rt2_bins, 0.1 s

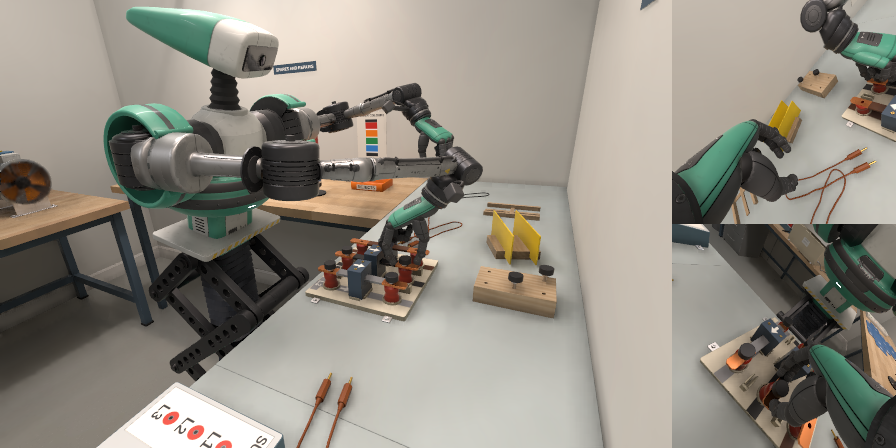R 482 32 867, 0 -2 -100, -96 -26 0, 34, tips 15 22 125, 23 71 125, 7 71 125, -10 40 66, -22 39 60. L 462 332 992, 0 0 -100, -94 34 0, 32, tips 15 -24 125, 23 -70 125, 6 -70 125, -10 -40 66, -22 -39 59. Base. Camera 701 -630 1216, -47 81 -36, 88 48 -6

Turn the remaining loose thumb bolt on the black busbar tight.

0 128 128 128 128 128 128 175 128 131 128 128 126 128 128 125 128 128 128 128 128 128 128 128 128 128 128 128 128 173 128 128 128 128 128 128 128 128 128 128 128 128 128 128 128 128 128 128
